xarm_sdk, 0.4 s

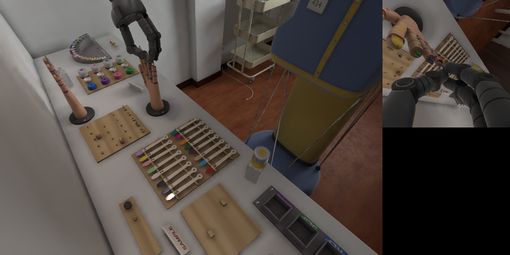R 663 -252 1044, -13 52 -85, -69 57 45, 0, tips 0 -7 175, 15 6 177, -15 4 177. Base. Camera 853 331 1365, -32 -58 -75, -85 53 -5
arm.set_servo_cartesian([663.4, -252.0, 1043.9, 151.9, 16.6, -138.3])
arm.set_gripper_position(0)
arm.move_thumb(0.0, -7.1, 175.1)
arm.move_index(15.2, 6.3, 177.4)
arm.move_middle(-15.2, 4.4, 176.6)
base.move(0.0, 0.0, 0.0)

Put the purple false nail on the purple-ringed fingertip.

arm.set_servo_cartesian([663.0, -252.0, 1042.4, 151.7, 16.5, -138.3])
arm.move_thumb(0.0, 0.0, 172.1)
arm.move_index(15.2, -2.7, 173.4)
arm.move_middle(-15.2, -1.0, 174.3)
